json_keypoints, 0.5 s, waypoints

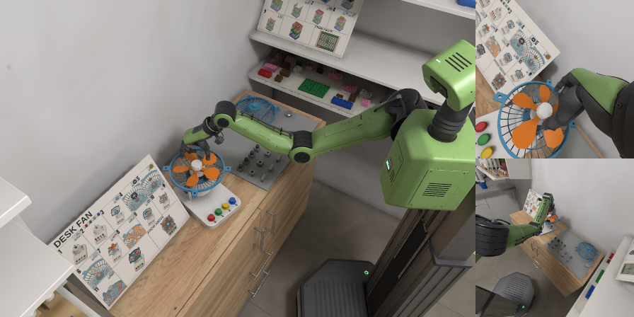R 712 -188 1031, 0 0 -100, 100 -9 0, 54, tips 15 4 125, 19 93 126, 5 52 105, -10 40 66. Base. Camera 508 720 2041, 4 -67 -74, -100 -7 1
{"arm": {"points": [712.2, -188.3, 1151.3, 675.3, -184.6, 1031.3, 749.2, -191.3, 1031.3], "thumb": [14.7, 3.6, 125.3], "index": [18.8, 93.3, 126.5], "middle": [5.1, 52.4, 105.1], "ring": [-9.9, 40.1, 65.8]}, "base": [0.0, 0.0, 0.000]}

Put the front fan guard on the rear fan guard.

{"arm": {"points": [712.2, -188.5, 1151.3, 654.5, -182.5, 1031.3, 770.0, -193.2, 1031.3], "thumb": [15.4, -12.0, 122.4], "index": [24.1, 106.3, 124.0], "middle": [5.9, 106.3, 125.2], "ring": [-9.9, 40.6, 65.2]}}
